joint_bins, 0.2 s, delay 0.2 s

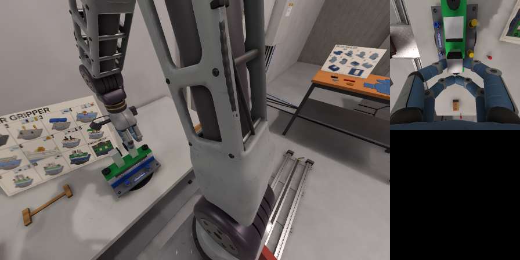R joints -4 13 123 -1 46 5, 690 30 180, -2 -1 -100, 100 0 -2, 22, tips 18 -18 146, 18 19 146, -18 5 142, -18 -6 141. Torso joints 435. Base. Camera 258 129 564, 51 -54 -66, -73 -69 0

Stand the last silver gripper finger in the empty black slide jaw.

128 129 128 128 127 128 37 128 109 136 128 153 140 128 141 135 128 115 135 128 128 128 128
